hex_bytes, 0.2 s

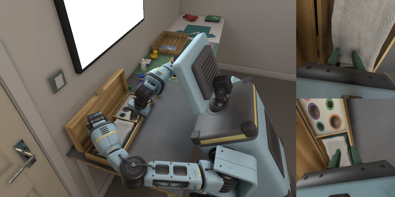R -86 783 754, -27 96 10, 89 29 -34, 32. L -250 859 627, 0 100 1, 92 0 -39, 40. Base. Camera 899, -1 64 77, 100 2 0

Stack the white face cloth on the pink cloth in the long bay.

800800800800800800B577EF80A7F18008007F2A2E800800800
